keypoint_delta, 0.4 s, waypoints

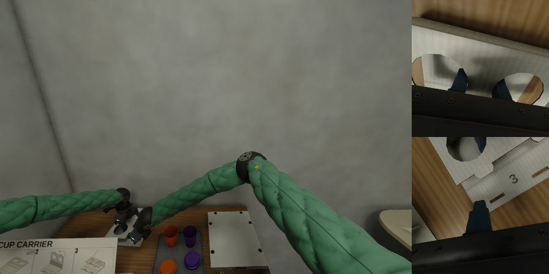R -345 739 580, -46 86 21, 41 0 91, 0. L -444 771 675, 0 100 0, 8 0 100, 34. Base. Camera 1565, 0 32 95, 100 0 0

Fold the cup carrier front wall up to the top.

R499497513562527467566527475 L497500499500500487502500514 B500500500
